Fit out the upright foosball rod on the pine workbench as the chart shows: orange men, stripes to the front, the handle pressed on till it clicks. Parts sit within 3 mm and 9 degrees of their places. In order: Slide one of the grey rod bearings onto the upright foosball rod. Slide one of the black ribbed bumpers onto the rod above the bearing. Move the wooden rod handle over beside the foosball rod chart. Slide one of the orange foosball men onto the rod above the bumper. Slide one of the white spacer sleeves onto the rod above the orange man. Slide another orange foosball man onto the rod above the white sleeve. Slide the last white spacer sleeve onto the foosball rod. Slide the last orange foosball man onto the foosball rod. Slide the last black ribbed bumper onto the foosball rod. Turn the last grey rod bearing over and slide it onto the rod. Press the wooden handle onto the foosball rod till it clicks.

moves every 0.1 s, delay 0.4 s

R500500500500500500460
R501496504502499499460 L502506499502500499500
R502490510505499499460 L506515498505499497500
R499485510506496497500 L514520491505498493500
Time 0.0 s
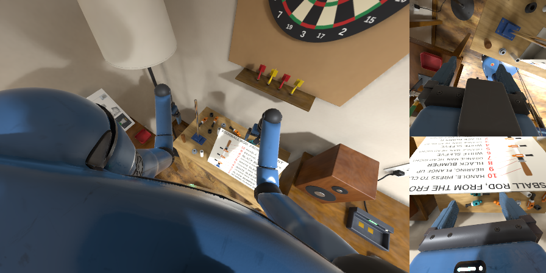C561 R576678344500600500408500540094e564643269 L451679382500600500592500460094e457645307

R495483506506492493460 L523522480503497489500
R491485500506490491472 L530520471500497485500
R488489493505488490500 L535516465498497484500
R487494487503486490500 L536513462497496484500
R488499483501485491500 L537512461497495484500
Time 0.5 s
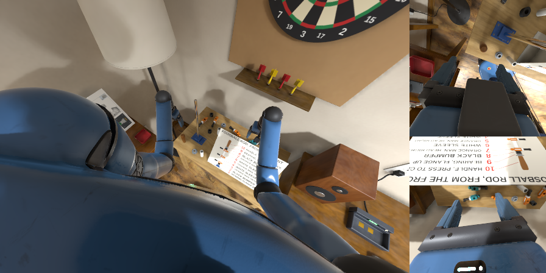C561 R575673348505600508406502534063e563643269 L458687378510599506592493462094e457649297

R490504479498485492500 L537511462499494484500
R493508476496485493500 L537511462500494483500
R495511474495485493500 L535509462499496483500
R496513473494485494500 L531507463499497485500
R497516473493486495500 L523505468500498487500
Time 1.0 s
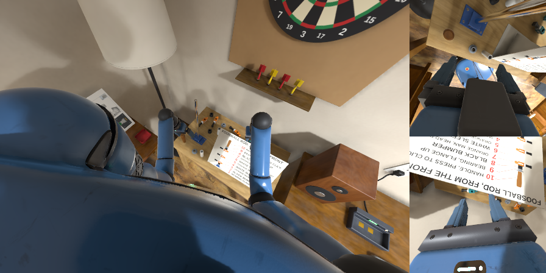C561 R569670342518597516402517511049e559646261 L476694360536593505589467470094e459652281

R498518473491486495500 L515504475501498490500
R498520474490486496500 L508502486501498494500
R497521476490487497500 L503500495
R495523479489487497500
R493524481489487496500
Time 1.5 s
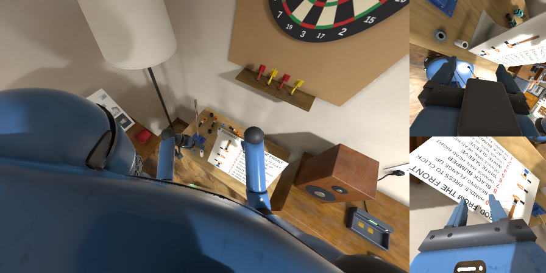C561 R567679326526596510407528478049e557651246 L493698340561579508578443476094e460652255

R490525484489487496500
R486526486489487496500
R482526487490487496500
R480526487490487496500
R478526485489488495500
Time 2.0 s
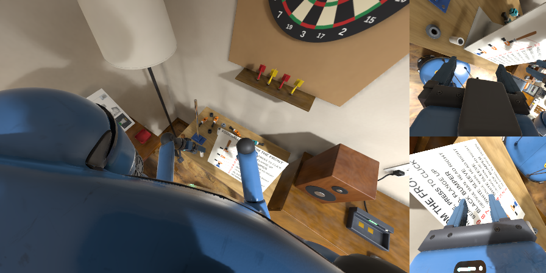C561 R564690315531595500417527452049e557652239 L493698339562578509577441476094e460651253

R476526482489489495500
R478524480489490495500
R481522478489491495500
R485517480491493496500
R489512484493495497500
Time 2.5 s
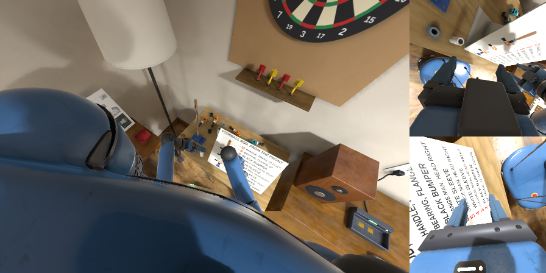C561 R552706306543590488436521426049e554652238 L493698339562578509577441476094e460651253

R494506490495497498500
R498502496
hold
R500500500
hold
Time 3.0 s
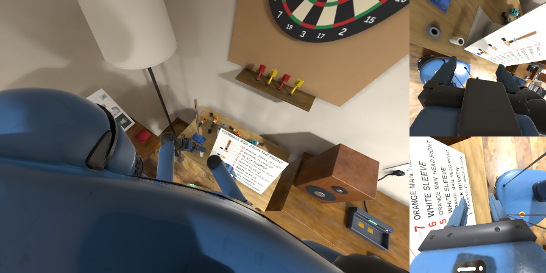C561 R545715297552583480447514416049e552652239 L493698339562578509577441476094e460651253

B500501505
B500505518
B499509534
B499512548
B499515559
B499517564
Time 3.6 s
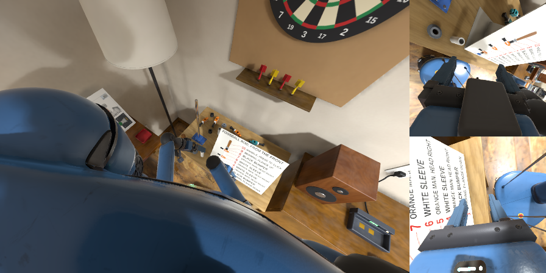C561 R544715297552583480447513416049e551652239 L493698339562578509578441476094e459651254

B498516564
L500500499 B498514559
B499512549
B500509535
B500505519
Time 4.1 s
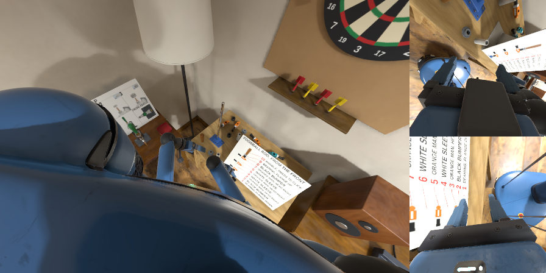C561 R545715296552583480447513416049e552652238 L494699338562578509577441476094e461651253

B501502511
B505501518
B511501533
B515502548
B518503559
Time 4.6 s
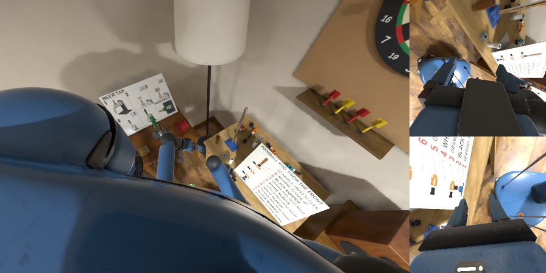C561 R545715296552583480447513416049e552652239 L494699339562578509577441476094e461651253

B519504564
B519504563
B517504558
B514503549
B510502534
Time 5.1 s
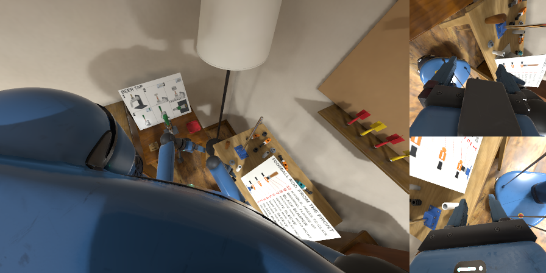C561 R545715296552583480447513416049e551652237 L493699339562578509577441476094e460651253

B505501517
hold
hold
hold
hold
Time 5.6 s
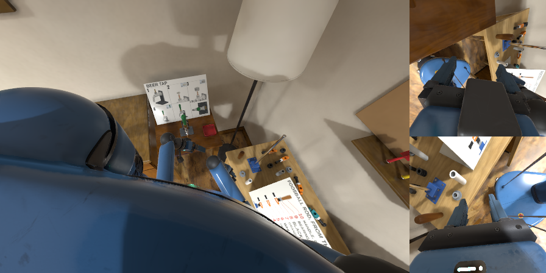C561 R545715296552583480447513416049e552652238 L493699338562578509577441476094e460651253

hold
R505502504499497500500
R511504507499494499500
R517505510499490498500
R521505513498488497500
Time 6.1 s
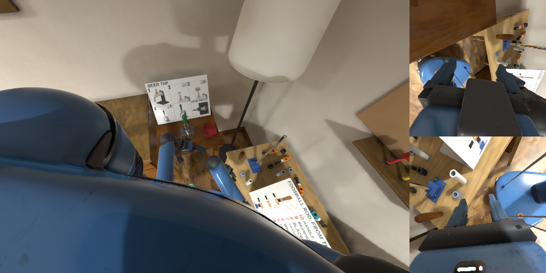C561 R545715296552583480447513416049e552652239 L493699339562578509577441476094e460651253

R523509516497486496500
R522512519497485496500
R520512520497485496500
R519511520496485496500
R519510517495485495500
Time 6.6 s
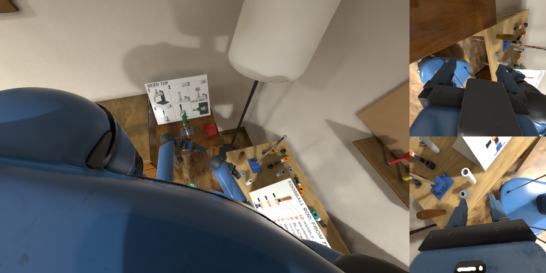C561 R554718303558580488464511407049e552652240 L493698339562578509577441476094e460651254

R520509513496485495500
R519511508496487495500
R517514503496489495500
R512515501497491497500
R508514499498494499500
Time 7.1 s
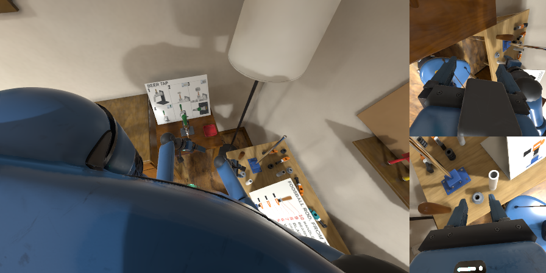C561 R566725313567574499493505400049e552651244 L493699339562578509577441476094e460651253

R504508499499497499500
R501503499
hold
hold
R502507500
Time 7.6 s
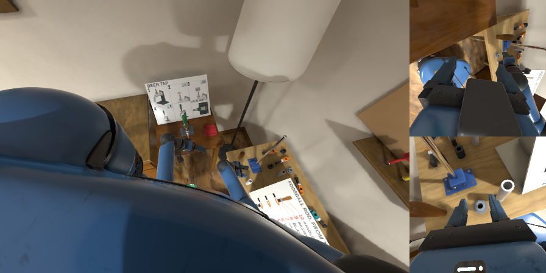C561 R572732313571571505507500400049e552651245 L493699339562578509577441476094e460651253

R504515500
R504517500
R503516500500500500460
R503513500500500500460
R502510500500500501460
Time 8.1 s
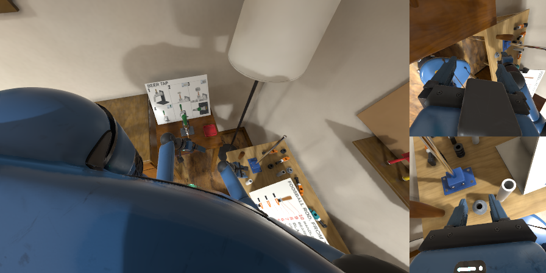C561 R572734313571571505507500400049e552651245 L493699339562578509577441476094e460651253

R501506500500500501460
hold
hold
hold
hold
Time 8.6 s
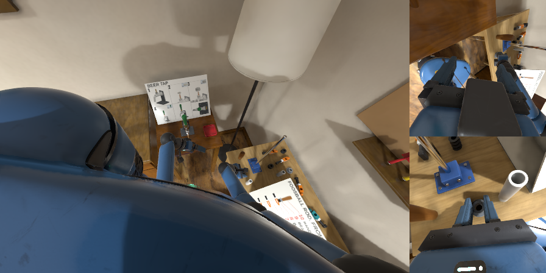C561 R574741314571571504507500400027e551649252 L493699339562578509577441476094e460651253

hold
R500495500
R500487500
R500477500
R500470501500499499500
R501461505498495498500
R501453509496492497500
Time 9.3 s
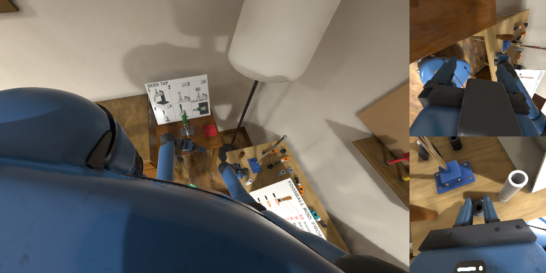C561 R574740313570571505507500400026e552650249 L493699339562578509577441476094e460651253

R504449510496490496500
R506448509496490496500
R508448506496491497500
R509448504497491498500
R510448502498491499500
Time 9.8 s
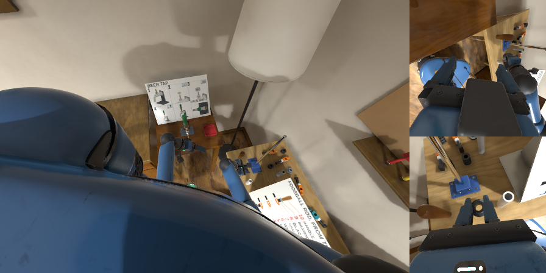C561 R574719316571570508516496401026e555652238 L493698339562578509577441476094e460651253

R509448501499491499500
R509448501500491499500
R508448501500491500500
R507448501501491501500
R506448501502490502500
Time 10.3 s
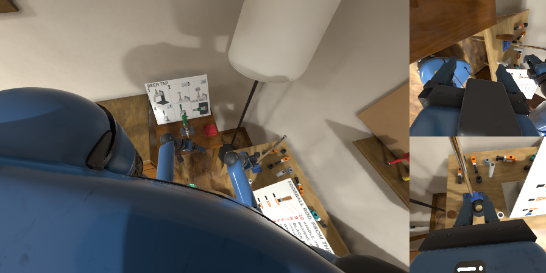C561 R578691319571569518533490406026e557653231 L493699339562578509577441476094e460651253

R506448502503490502500
R505448503503490502500
R504448505503489501500
R505448505503489501500
R506451505503491501500
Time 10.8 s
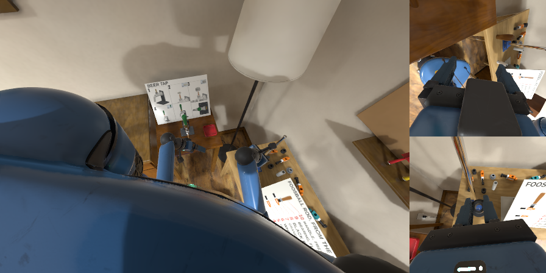C561 R582662319564570532550494414026e558653229 L493699339562578509577441476094e460651253

R507457504501492501500
R507467503500494501500
R506476502499497501500
R503488501
R501496500
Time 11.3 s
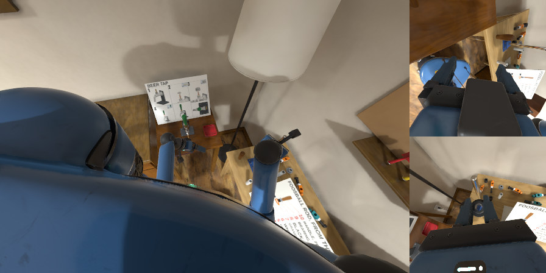C561 R585637322555569546565500424026e557652238 L493699339562578509577441476094e460651253

hold
hold
R507500507
R514501514
R517503516
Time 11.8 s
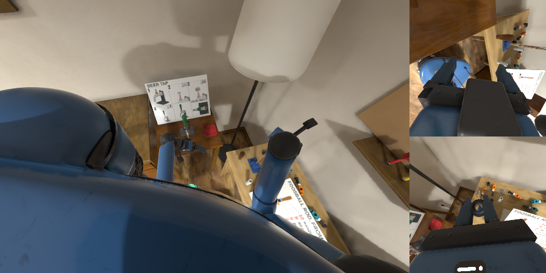C561 R587626322551571549569500428026e558650249 L493699339562578509577441476094e460651253

R517504516
R514505513
R510507509
R506508505
R502508502
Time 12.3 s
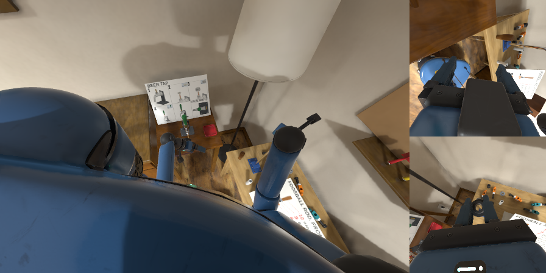C561 R593627328551571549569500428026e560649252 L493699339562578509577441476094e460651253

R500509500
R500509500500499500500
R500511500
R501517500
R501523500
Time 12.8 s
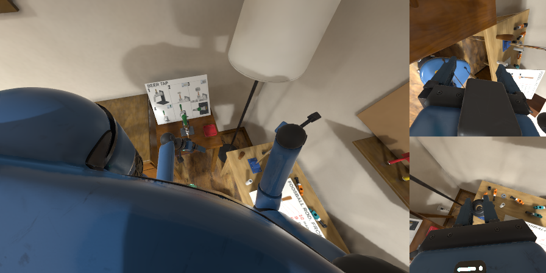C561 R597631332551571549569500428026e561650251 L493699339562578509577441476094e460651253

R501531500
R501541501
R501547501
R501550500
R501552500
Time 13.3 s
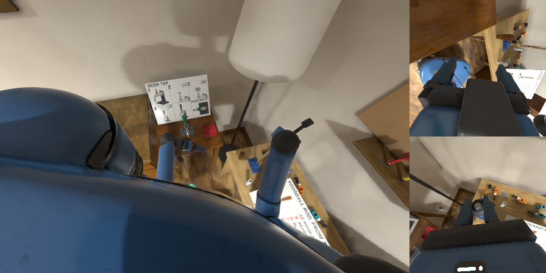C561 R597642332551571549570500428026e560652242 L494699339562578509577441476094e461651253

R500552500
R500551500
R499550500
R500550499
R500551499
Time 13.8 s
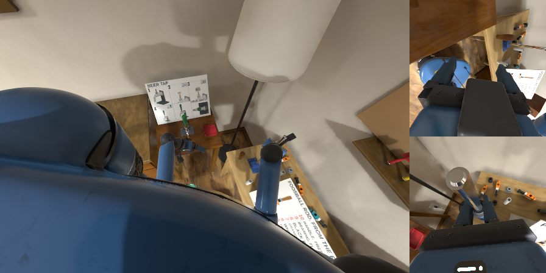C561 R597667332551571549569500428026e559653230 L493699339562578509577441476094e460651253

R499550500
R500550500
R500550500
R500550500
R500548500
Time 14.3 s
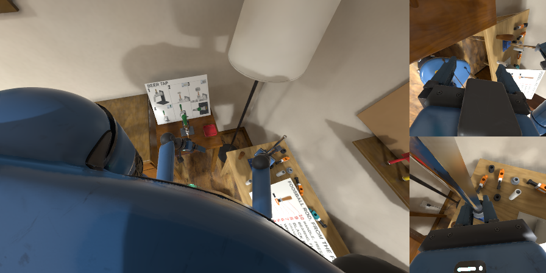C561 R597699332551570549570500428025e558653224 L493699339562578509577441476094e460651253

R499542500
R499535499
R500525500
R500516500500500500517
R500508499
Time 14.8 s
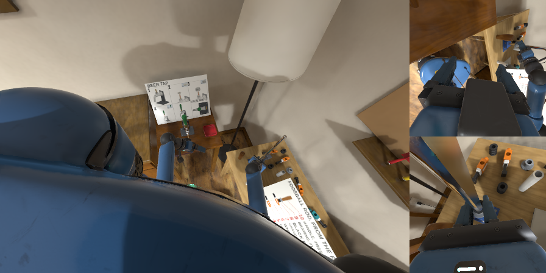C561 R597726332551570549570500428025e559653230 L493699339562578509577441476094e460651253

hold
hold
hold
hold
hold
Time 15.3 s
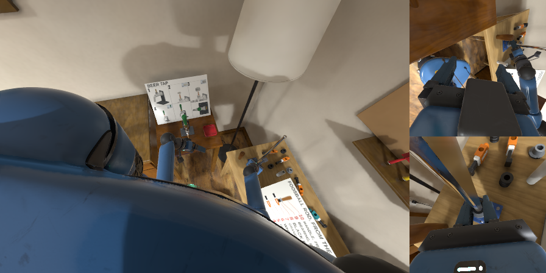C561 R597734332551570549570500428039e559653234 L493699339562578509577441476094e460651253

hold
R494494495
R489488490
R485485486
R484483484
R483481480499500498500
R486481476498501497511
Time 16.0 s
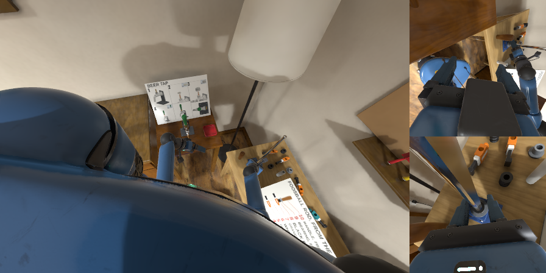C561 R596733331551571549570500428042e559653232 L493699339562578509577441476094e460651253

R503486473495505497500
R523492474492508498500
R538502485492506499500
R544511497494501501500
R544515511498497502500
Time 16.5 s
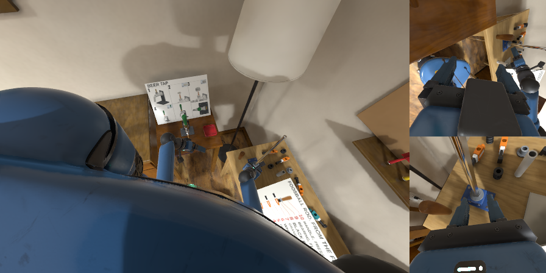C561 R588722319554570547568496427043e559652217 L493699339562578509577441476094e460651253

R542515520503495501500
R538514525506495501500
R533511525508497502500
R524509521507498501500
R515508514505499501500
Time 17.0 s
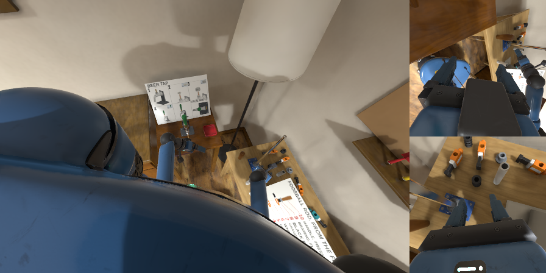C561 R609726317555574538566490426053e558653225 L493699339562578509577441476094e460651253

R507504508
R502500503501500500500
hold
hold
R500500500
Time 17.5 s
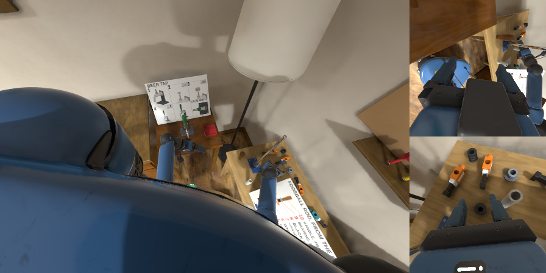C561 R623732328551571548569499428053e562652236 L493699339562578509577441476094e460651253

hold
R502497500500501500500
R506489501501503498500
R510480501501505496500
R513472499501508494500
